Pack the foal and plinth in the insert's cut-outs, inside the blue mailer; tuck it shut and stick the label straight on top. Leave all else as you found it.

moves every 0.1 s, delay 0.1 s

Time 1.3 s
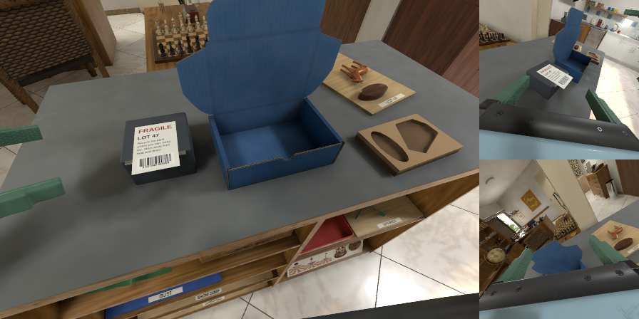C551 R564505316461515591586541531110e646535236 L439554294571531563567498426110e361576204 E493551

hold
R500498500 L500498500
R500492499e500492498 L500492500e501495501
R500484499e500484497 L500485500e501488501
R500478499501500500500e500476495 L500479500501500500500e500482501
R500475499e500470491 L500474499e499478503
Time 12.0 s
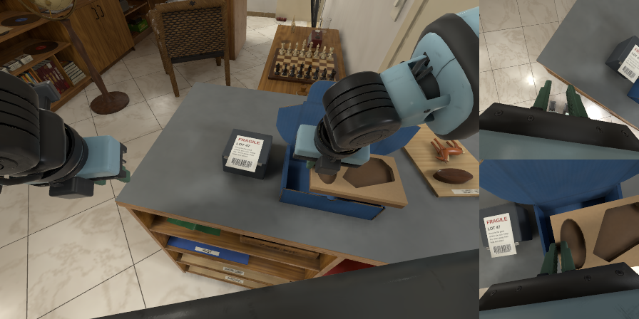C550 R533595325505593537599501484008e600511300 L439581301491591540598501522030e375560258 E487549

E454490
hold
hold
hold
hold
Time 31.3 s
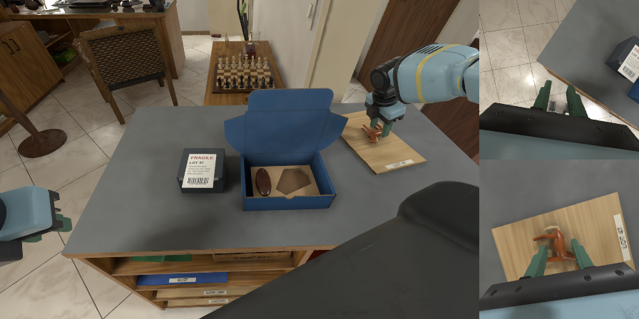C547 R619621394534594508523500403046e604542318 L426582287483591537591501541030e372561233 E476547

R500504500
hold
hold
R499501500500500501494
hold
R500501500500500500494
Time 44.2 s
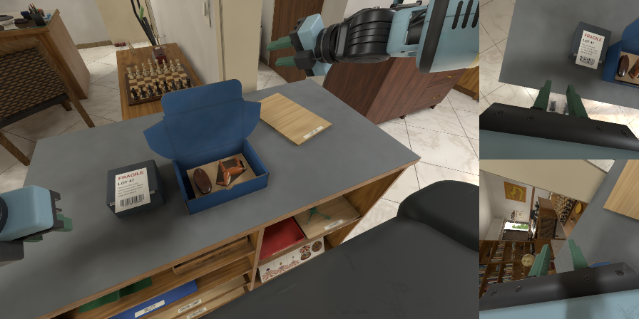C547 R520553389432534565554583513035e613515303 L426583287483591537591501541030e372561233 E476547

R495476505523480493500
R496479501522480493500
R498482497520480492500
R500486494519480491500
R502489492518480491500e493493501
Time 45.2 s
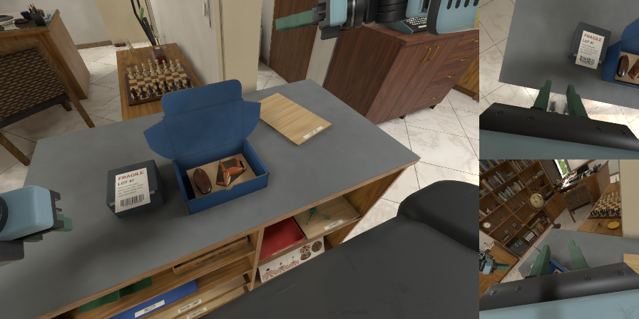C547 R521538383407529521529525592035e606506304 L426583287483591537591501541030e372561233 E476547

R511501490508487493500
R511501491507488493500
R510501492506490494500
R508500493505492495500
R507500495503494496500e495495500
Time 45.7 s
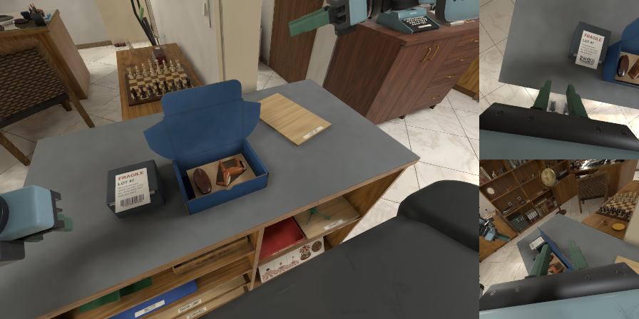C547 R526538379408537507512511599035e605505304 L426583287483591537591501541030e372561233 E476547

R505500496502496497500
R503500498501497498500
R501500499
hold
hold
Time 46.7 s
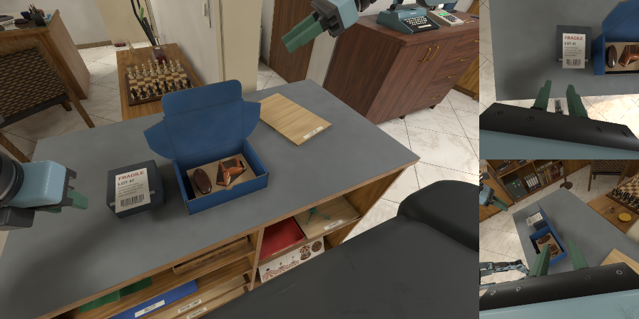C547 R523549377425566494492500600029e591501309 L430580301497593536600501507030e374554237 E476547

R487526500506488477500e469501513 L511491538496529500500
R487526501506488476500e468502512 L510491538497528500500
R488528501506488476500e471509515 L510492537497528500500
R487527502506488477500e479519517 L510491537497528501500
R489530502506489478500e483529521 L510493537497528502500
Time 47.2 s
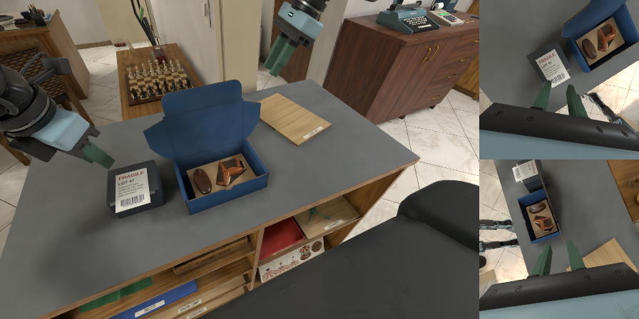C547 R516564378463592490468498595029e575506318 L436575322513596525589500455030e384550251 E476547

R492526503505492483500e487527517 L509491537498528502500
R496524502503495489500e493521511 L509492536498528503500
R498514501502497495500e496512507 L509492535498527503500
R500507500501499498500e500508504 L508496534498526503500
Re502504501 L506504529499522503500
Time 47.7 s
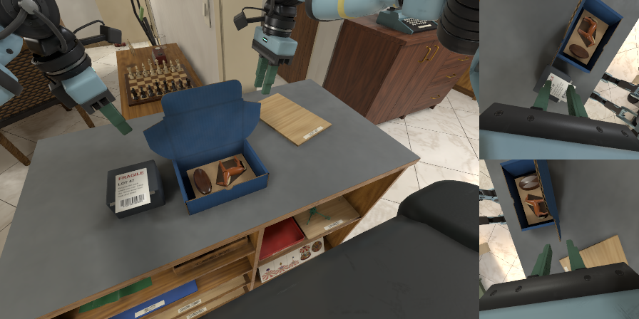C547 R513574379482598492460500592029e571514323 L440571339518598513559499420030e398544264 E476547

L505507523500517502500
L502508513500510502500
L500505505500504501500
hold
hold
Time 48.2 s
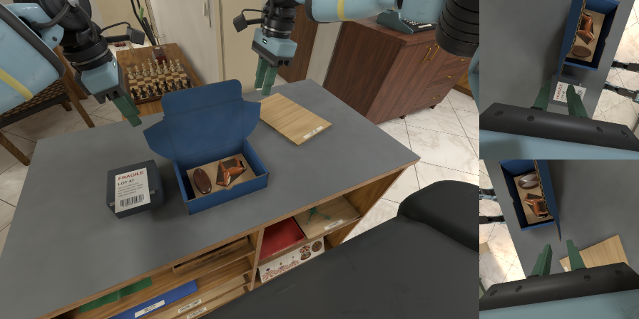C547 R513574378482598492460500592029e572515323 L442574348518598507540499408030e412541272 E476547

hold
R497511499500501500486e501507503 L503511502501501500486
R495521498499502500500e502514505 L506521503
R494527498e500514505 L506527504
R495526499500501500500e499512505 L505526503
R495524498 L505524502
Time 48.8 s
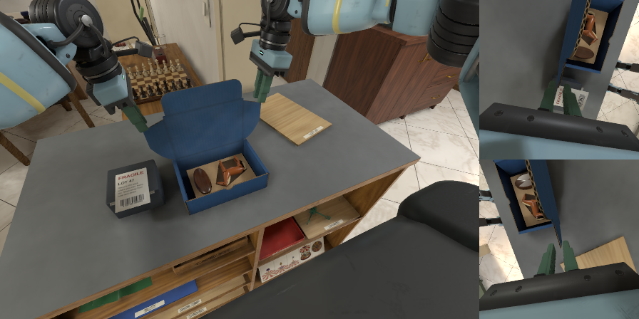C547 R511583378482598492462501592015e572521325 L444583349518598508539500408016e413547272 E476547

R497521497 L504521501
R498511499 L502511501
R500505500 L501505500
hold
hold
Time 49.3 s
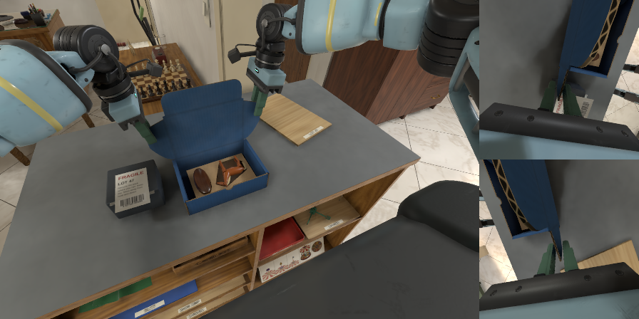C547 R510590377482598492462500592015e571523326 L445590349518598508539500408016e413550272 E476547

R500500500500500500497 L500500500500500500497
hold
R499500500500500500497 L500500500500500500497
hold
R500500500500500500497 L500500500500500500497
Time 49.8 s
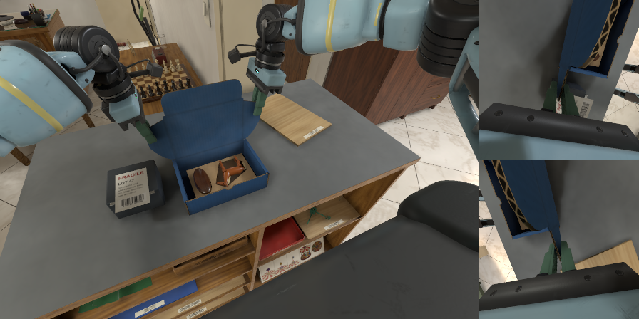C547 R510590377482598492462500592009e571523326 L445590349518598508539500408010e413550272 E476547

hold
R500500500500500500497 L500500500500500500497
hold
R501500499500501500500 L500500500500499500500
R501500497500508500506 L502500498500493500500
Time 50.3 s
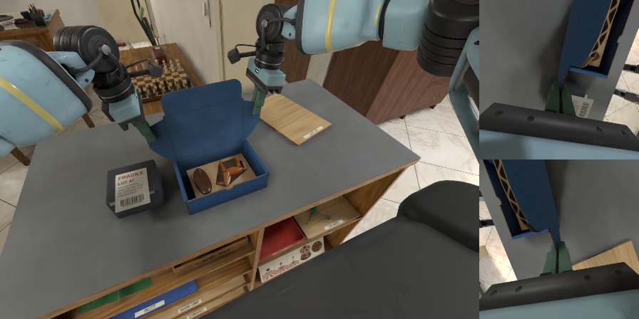C547 R510590377482598492462500592002e571523326 L445590349518598508540500408002e413550272 E476547

R502500495500515500500 L503500496500486500500
R502500493500518500500 L504500494500483500506
R501500492500519500500 L504500494499482500500
R500500492500519500500e510498498 L504500495499482500500
R499500493500519500500e512501497 L504500496499482500500
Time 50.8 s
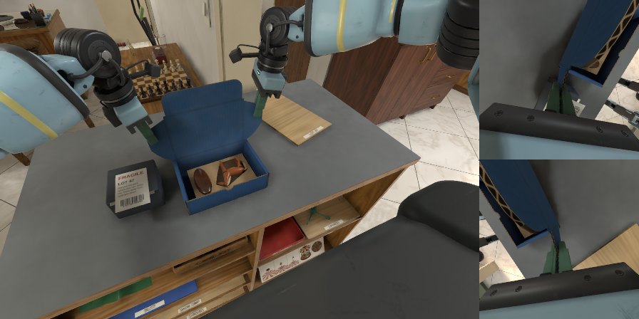C547 R511590374481598498491500600002e577520324 L447590347515598512563500423002e408551270 E476547

R499500493500520500500e507498498 L505500496500481500500
R499501493500520500500e503493497 L506501495500481500500
R498500493500519500506e503493497 L506500497499482500506
R498501493500519499500e504500499 L506502497499482500500
R497500493501519500500 L507500497500482500500
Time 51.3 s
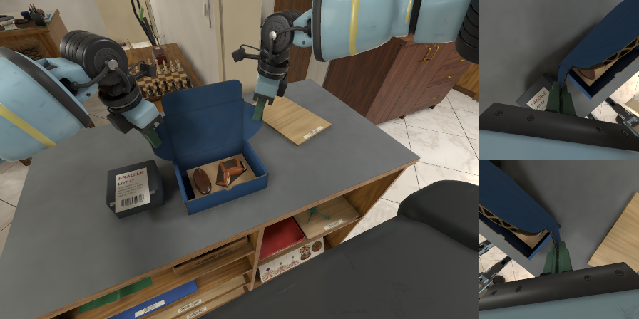C547 R510591371481598505524500597002e580518323 L449591345510598516584500446003e407552270 E476547

R497501493501519500500 L507500497500482500500
R496500492501519500500e501498499 L507500497500482500500
R496501492501519501500e502501500 L507500498500482500500
R496501492502518502500e501496498 L508501498501482500500
R496502492503518502500e501498499 L509501497502482500500
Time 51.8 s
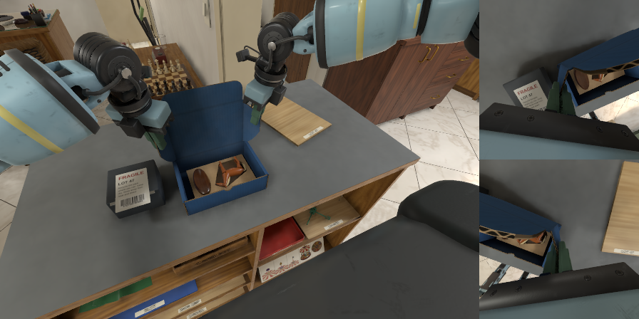C547 R509590367484598514560499580003e582516321 L452591343503598521598501481003e408552270 E476547

R495502491504518503500e505501499 L509501497502483500500
R496503491505518503500e504498498 L509501497503483500500
R496504490507517505500e502495497 L510502497504483501500
R497506490508515506500e506500498 L510502496506484501500
R498508489510513507500e510505499 L510503495508485501500
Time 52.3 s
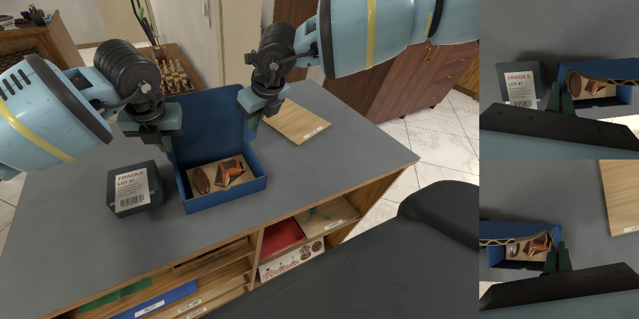C547 R507591363484595527582498557003e583514320 L456591342494596526599503512003e409553270 E476547

R500510488513510507500e510508500 L510504495509486501500
R501513487515505507500 L509506494511489502500
R503515487515501507500 L508507492514492504500
R503515489514499506500 L507509491515496505500
R502514491512499505500 L506509492515499506500
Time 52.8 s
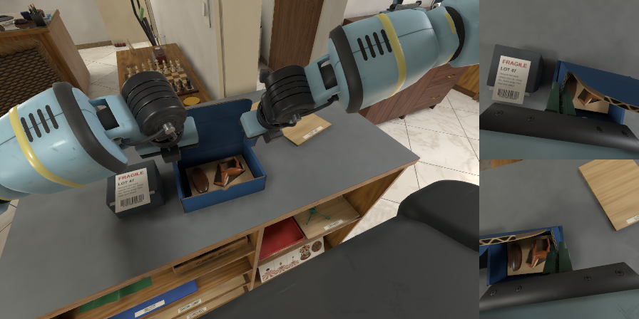C547 R508595357477582553591498542003e590518320 L460595338482588543593501536003e408556270 E476547

R501513493510499504500 L505509493514501506500
R500511494508499503500 L505508494512501505500
R499507497504499502500 L505508495510501505500
R499504499501499500500 L504506496508501504500
L503503498505501503500
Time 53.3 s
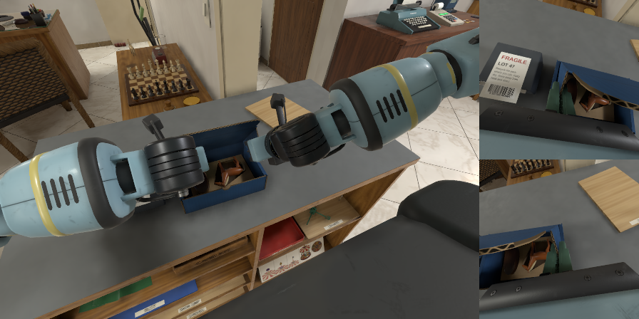C547 R510600354471568567591498541003e593526321 L462600334473571564592501538003e406561268 E476547

hold
hold
L502500501500501501540
L502500501500501501540
L501501501500500501540
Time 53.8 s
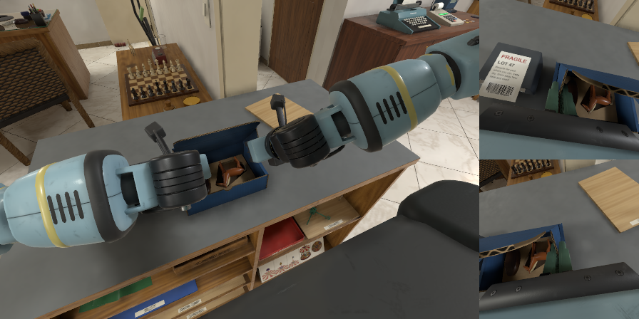C547 R509600354471568567591498541003e593526321 L463601334472569567593501538020e406561268 E476547

R499501500 L500501500500500501540
L499500500500500501533
hold
hold
hold
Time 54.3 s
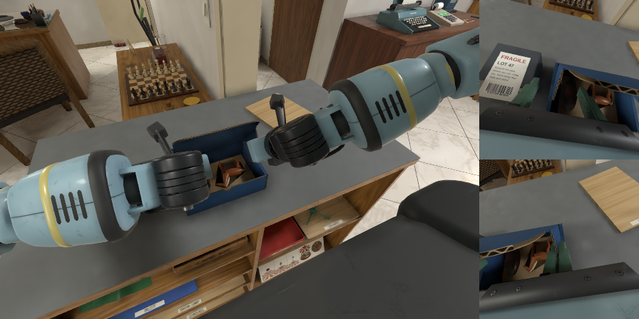C547 R509600354471568567591498542002e593526321 L463601334471569567593502538074e407561268 E476547

L500500500500502500500
L500500502500507503500
L499500503501513506500
L498500504501517508500
L498500504501517508500
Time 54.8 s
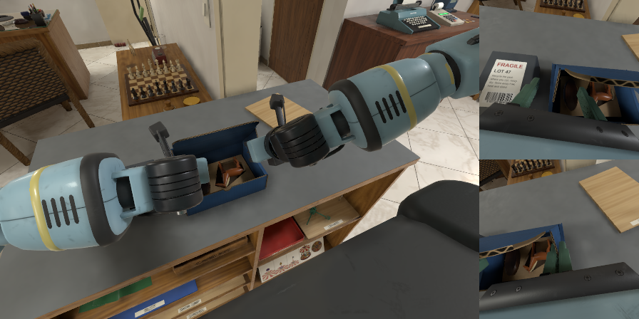C547 R509600354471568567591498542002e593526321 L462601335478566572597510521074e403559267 E476547

L499500504500517508500
L499499504500517508500
L499499503501517508500
L499500503501518508500
L498500503501517508500e488489493
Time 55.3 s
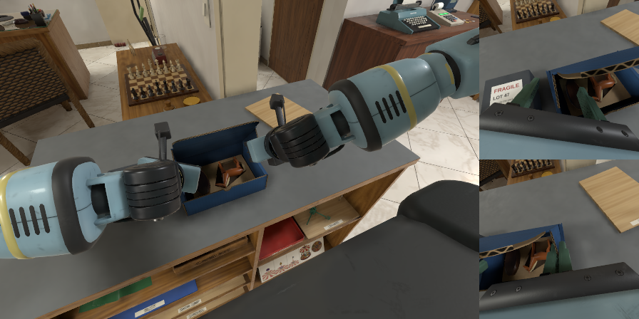C547 R509600354471568567591498542002e593526321 L462600337492563577596525489074e397555263 E476547

L499500503501517508500
L500501503500517508500
L500501502500517508500
L500500502501517507500
L501501502501517507500e493488494
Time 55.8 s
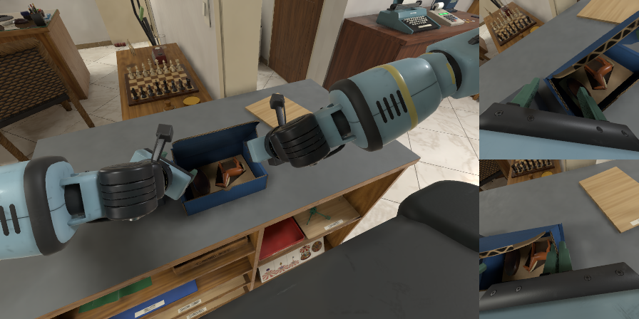C547 R509600354471568567591498542002e593526321 L462600338508562578583540460074e391550259 E476547

L501501503500517508500
L502500503500517508500
L502502502501517508500
L502502501501518508500
L501501501500518508500
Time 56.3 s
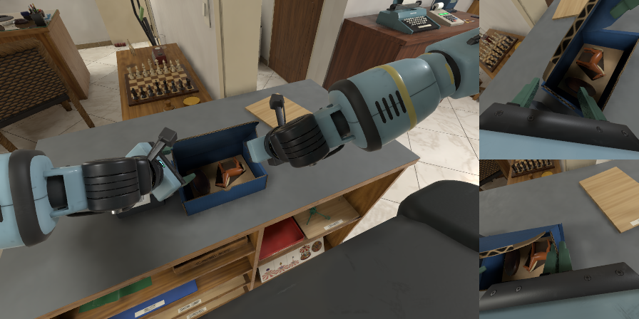C547 R509600354471568567591498542002e593526321 L463601339521563574561551439074e390545258 E476547

L501501502500517508500e504478501
L503502502500516507500
L502502502501514506500
L501501500501509504500
L500500500
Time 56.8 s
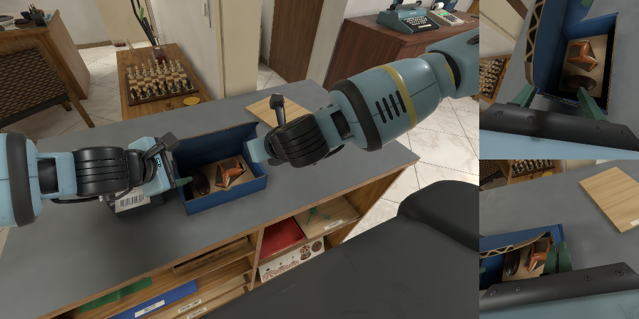C547 R509600354471568567591497542002e593526321 L464602340533566567534558426074e391535258 E476547

hold
hold
L500500500499499500496
hold
L500500500500500500496
hold
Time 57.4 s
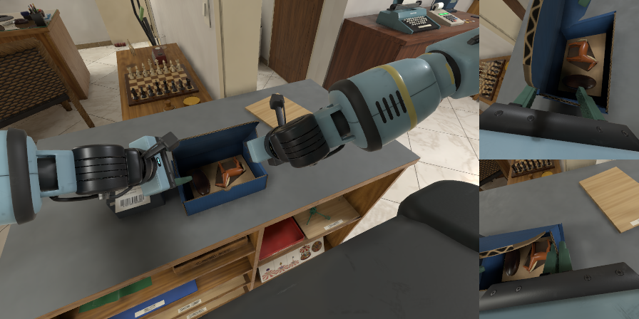C547 R509600354471568567591498542002e593526321 L464602340533567566533558425066e392534258 E476547

L500500500500500500496
hold
L500500501500500500496
hold
L499500500500500500496
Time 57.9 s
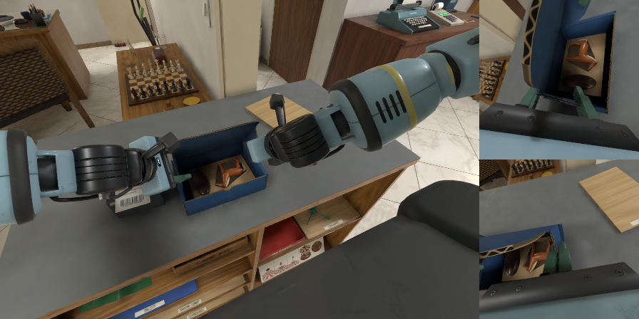C547 R509600354471568567591498542002e593526321 L464602340533567567533558425058e392534258 E476547

hold
L500500500500500500496
hold
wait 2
R500501500500500500540
R500501500500500500540
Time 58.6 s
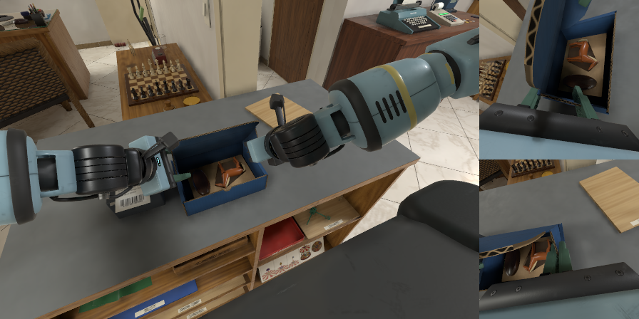C547 R509600354471568567591498542009e593526321 L464602340533567567533558426055e392534258 E476547

R500500501500500500540
R500500501500500500531
hold
R500500500
R501492496499497498500
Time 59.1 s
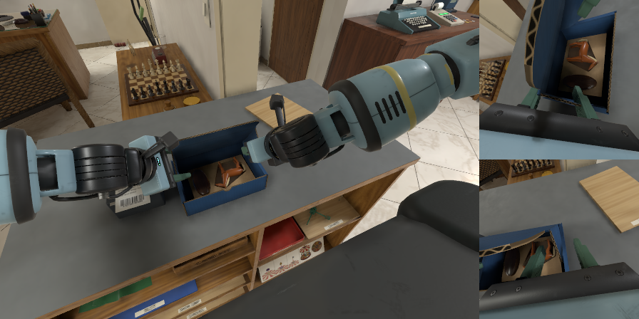C547 R509601354471568567591498542055e593526321 L464602340533567566533558425055e392534258 E476547

R504480489499493495500
R507468483499489493500
R508460479498486491500
R505460480497484490500
R501464485497484490500
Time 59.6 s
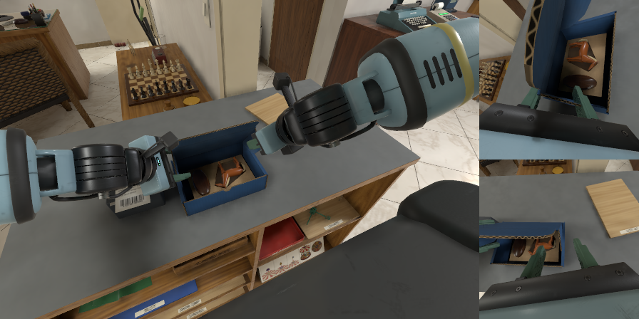C547 R512585346468574559581489558055e600517314 L464602340533567567533558425055e392534258 E476547

R496471491497484490500
R491476497497484490500
R487480501498484490500
R485483504498484489500
R484485507497484489500
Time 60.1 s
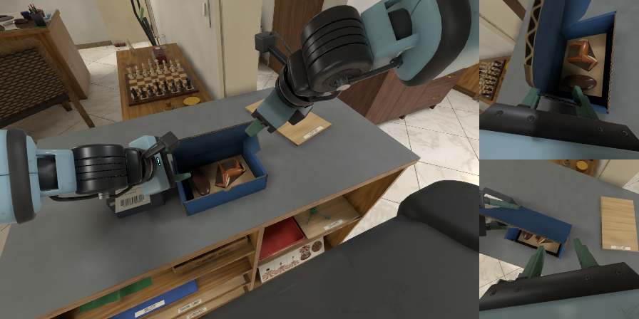C547 R508571343466582546556479580055e600505307 L464602340533567567533558425055e392534258 E476547

R482487509497484490500
R482489509498483490500
R483491509498483490500
R484492509498484490500e479506513
R485496508498484490500e480513517
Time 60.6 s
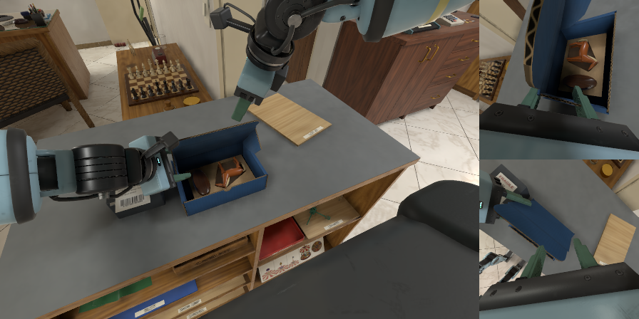C547 R497564348472591531521475594055e586501311 L464602340533567567533558425055e392534258 E476547

R488500507497484490500e480510514
R490503506497484490500e481511513
R493508504498484490500e483514513
R495511504498484490500e483512511
R496512503498484490500e484512510
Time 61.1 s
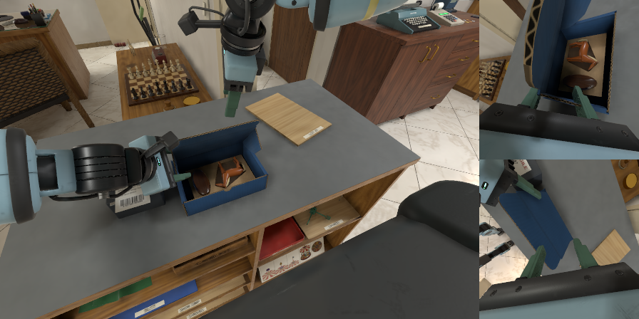C547 R492567350483597519486479597055e575507319 L464602340533567566533558425055e392534258 E476547

R497514503498484490500e485516511
R499515500498486491500e489519511
R501515496498489493500e493517509
R503515493499492496500e499511505
R504515490e504506502
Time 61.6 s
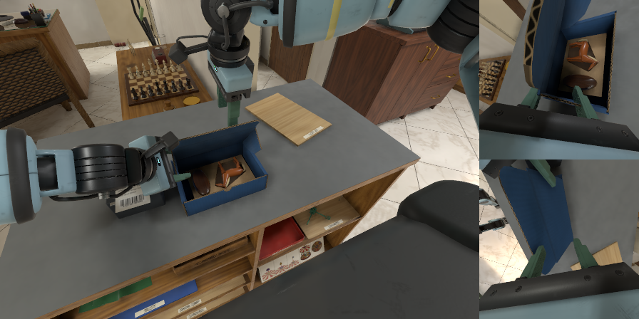C547 R492575349494599513461486591055e570515323 L464602340533567567533558425055e392534258 E476547

R505517490e505504501
R504520492e503506502 L500500500
R503522495e501508503
R502524498e499510504
R500523502e498510504
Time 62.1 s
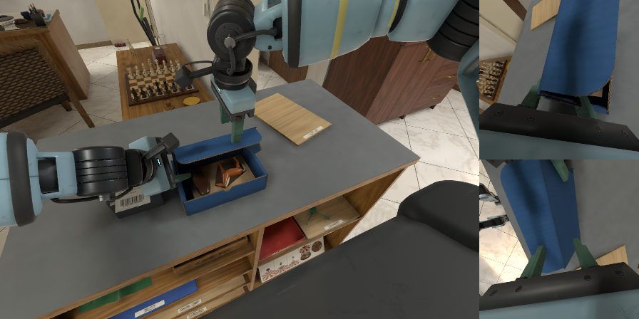C547 R494582346494599513461486591055e572517324 L464602340533566567533559426055e392535258 E476547

R498521505500500500500e495509504
R498517505e495509504
R499510504e498505502
hold
hold
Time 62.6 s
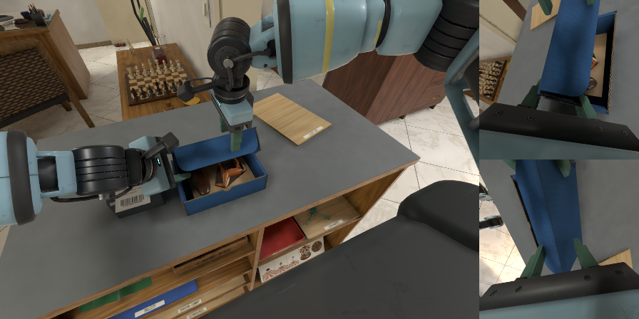C547 R493589348494599512460487591055e570521326 L464602340533566567533558426055e392534258 E476547

hold
R500506502499500499484
R500509502497500499500
R500508503
hold
hold
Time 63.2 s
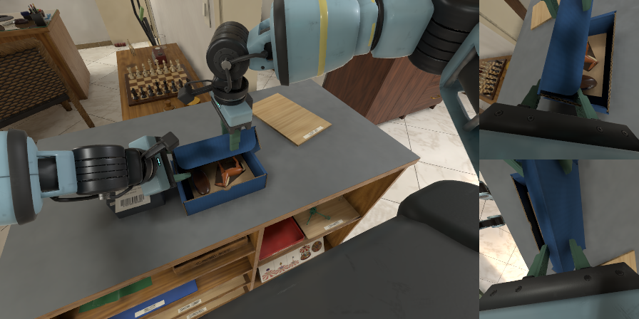C547 R493591348496599509460490591039e569523326 L464602340533567567533558426055e392534258 E476547

hold
hold
hold
L501500499500501500519
hold
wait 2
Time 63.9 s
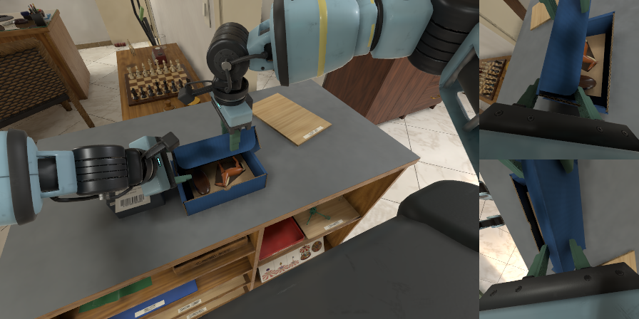C547 R493591348495599509460490591040e569523326 L464602340533567567533558426074e392534258 E476547

L492498498
L481494493
L471490487e482486479
L465488484e480480473
R501505498504501501500 L468489480501497504500
